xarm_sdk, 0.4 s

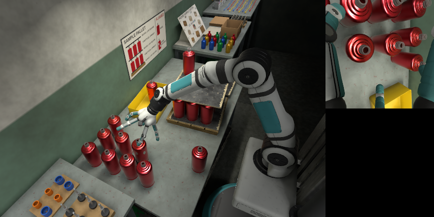R 688 80 262, 48 39 -79, 63 -78 0, 155, tips 0 -86 147, 113 -37 129, 50 69 147, -50 69 147, -112 -37 129. Base. Camera 209 583 1040, 38 -62 -69, -89 -46 -8
arm.set_servo_cartesian([688.4, 79.8, 262.0, 180.0, -38.2, 39.2])
arm.set_gripper_position(834)
arm.move_thumb(0.0, -85.7, 146.9)
arm.move_index(112.8, -36.6, 129.2)
arm.move_middle(50.2, 69.0, 146.5)
arm.move_ring(-50.2, 69.4, 146.6)
arm.move_little(-112.4, -36.5, 129.1)
base.move(0.0, 0.0, 0.0)

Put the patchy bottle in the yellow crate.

arm.set_servo_cartesian([688.6, 79.9, 230.0, 180.0, -38.2, 39.7])
arm.set_gripper_position(780)
arm.move_thumb(0.0, -79.7, 146.9)
arm.move_index(112.9, -36.7, 129.5)
arm.move_middle(46.2, 64.0, 146.5)
arm.move_ring(-46.2, 64.4, 146.6)
arm.move_little(-112.5, -36.6, 129.0)
base.move(-0.2, -0.2, 0.0)
